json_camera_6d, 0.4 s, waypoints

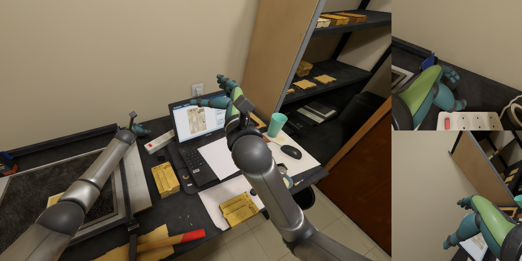R 34 -112 453, -71 -41 57, 66 -66 36, 96, tips 15 -12 123, 21 106 124, 4 106 125, -13 107 122, -28 104 102. L -280 -6 881, 47 4 88, 83 33 -46, 56, tips 15 -11 124, 23 -82 125, 6 -83 125, -10 -40 66, -21 -39 60. Camera 697, 0 -73 -68
{"right": {"position": [0.034, -0.112, 0.453], "rotation": [-0.229, -0.633, -0.740, 0.662, -0.658, 0.358], "gripper": 0.096, "thumb": [0.015, -0.012, 0.123], "index": [0.021, 0.106, 0.124], "middle": [0.004, 0.106, 0.125], "ring": [-0.013, 0.107, 0.122], "little": [-0.028, 0.104, 0.102]}, "left": {"position": [-0.280, -0.006, 0.881], "rotation": [0.310, -0.943, -0.120, 0.826, 0.329, -0.457], "gripper": 0.056, "thumb": [0.015, -0.011, 0.124], "index": [0.023, -0.082, 0.125], "middle": [0.006, -0.083, 0.125], "ring": [-0.010, -0.040, 0.066], "little": [-0.021, -0.039, 0.060]}}

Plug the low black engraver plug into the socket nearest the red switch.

{"right": {"position": [0.034, -0.112, 0.452], "rotation": [-0.229, -0.632, -0.740, 0.661, -0.659, 0.359], "gripper": 0.096, "thumb": [0.015, -0.012, 0.123], "index": [0.021, 0.106, 0.124], "middle": [0.004, 0.106, 0.125], "ring": [-0.013, 0.107, 0.122], "little": [-0.028, 0.104, 0.102]}, "left": {"position": [-0.281, -0.003, 0.895], "rotation": [0.312, -0.943, -0.119, 0.828, 0.331, -0.453], "gripper": 0.057, "thumb": [0.015, -0.011, 0.124], "index": [0.023, -0.083, 0.125], "middle": [0.006, -0.083, 0.125], "ring": [-0.010, -0.040, 0.065], "little": [-0.021, -0.039, 0.060]}}
